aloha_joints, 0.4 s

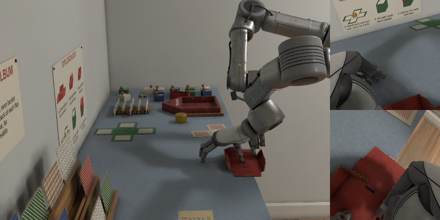R joints 105 38 -111 107 -79 55 -7, 480 -3 25, 1 59 -81, -2 -81 -59, 0, tips 22 47 87, 19 51 134, 7 47 80, -11 43 72. L joints 93 48 -102 116 -151 48 -53, 590 26 24, 10 -42 -90, -99 2 -12, 104, tips 8 14 131, 25 -110 136, 7 -112 135, -11 -112 131. Torso joints 622. Base. Camera 737 1537 591, 2 -97 -26, -100 -2 -3
[1.624, 0.844, -1.787, 2.030, -2.631, 0.840, -0.922, 1.00, 0.008, 0.014, 0.131, 0.025, -0.110, 0.136, 0.007, -0.112, 0.135, -0.011, -0.112, 0.131, 1.825, 0.655, -1.945, 1.864, -1.373, 0.953, -0.126, 0.00, 0.022, 0.047, 0.087, 0.019, 0.051, 0.134, 0.007, 0.047, 0.080, -0.011, 0.043, 0.072, 0.622, 0.000, 0.000, 0.000]

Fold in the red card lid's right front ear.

[1.605, 0.841, -1.780, 2.041, -2.671, 0.862, -0.909, 1.00, 0.008, 0.015, 0.130, 0.025, -0.111, 0.136, 0.007, -0.113, 0.135, -0.011, -0.113, 0.131, 1.822, 0.658, -1.946, 1.864, -1.374, 0.953, -0.129, 0.00, 0.023, 0.048, 0.087, 0.018, 0.052, 0.134, 0.007, 0.047, 0.080, -0.011, 0.043, 0.072, 0.622, 0.000, 0.000, 0.000]
